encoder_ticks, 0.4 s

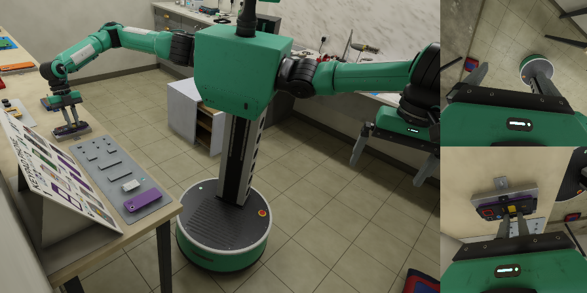R joints 110 98 -118 106 -75 72 -64, 432 -536 910, 13 35 -93, -93 36 1, 17. L joints 148 68 -131 95 111 -103 22, 512 496 1191, 0 0 -100, 0 -100 0, 110. Torso joints 618. Base. Camera 1050 346 1521, -75 -30 -58, -43 90 9
3294,3162,702,3259,1191,2865,1324,17,3731,2817,563,3127,3306,879,2299,110,618,0,0,2048

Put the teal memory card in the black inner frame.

3297,3164,714,3261,1192,2878,1329,17,3731,2818,563,3127,3306,879,2299,110,618,0,0,2048
